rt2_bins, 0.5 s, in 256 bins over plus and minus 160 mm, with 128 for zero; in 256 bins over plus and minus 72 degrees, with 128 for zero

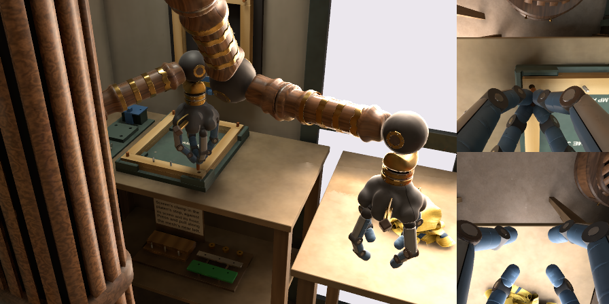R 267 -608 137, 0 0 -100, 63 77 0, 65, tips 0 -42 179, 42 0 179, 0 42 179, -42 0 179. L 455 -27 94, 0 1 -100, -77 64 0, 3, tips 0 12 178, 11 0 179, 0 -11 178, -12 0 178. Base. Camera -626 -723 895, 75 41 -52, 48 -88 -1

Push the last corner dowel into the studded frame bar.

0 128 128 128 128 128 128 170 128 128 128 128 128 128 128 128 128 128 128 128 128 127 127 128 128 128 255 128 128 128 128 128 128 128 128 128 128 128 128 128 128 128
